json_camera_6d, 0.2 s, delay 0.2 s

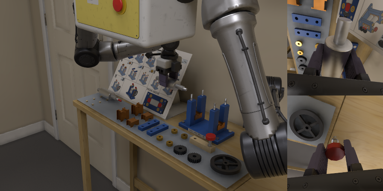R 345 138 1012, -1 91 40, 95 13 -29, 34. L 99 -56 1346, -1 91 41, 75 -26 60, 42. Base. Camera 668, 1 -92 -40
{"right": {"position": [0.345, 0.138, 1.012], "rotation": [0.318, -0.382, 0.868, 0.948, 0.134, -0.288], "gripper": 0.034}, "left": {"position": [0.099, -0.056, 1.346], "rotation": [-0.656, -0.315, 0.685, 0.754, -0.256, 0.605], "gripper": 0.042}, "base": [0.000, 0.000, 0.000]}

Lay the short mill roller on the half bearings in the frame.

{"right": {"position": [0.346, 0.138, 1.012], "rotation": [0.318, -0.383, 0.867, 0.948, 0.135, -0.288], "gripper": 0.000}, "left": {"position": [0.189, -0.066, 1.291], "rotation": [-0.657, -0.305, 0.690, 0.754, -0.258, 0.604], "gripper": 0.032}, "base": [0.000, 0.000, 0.000]}
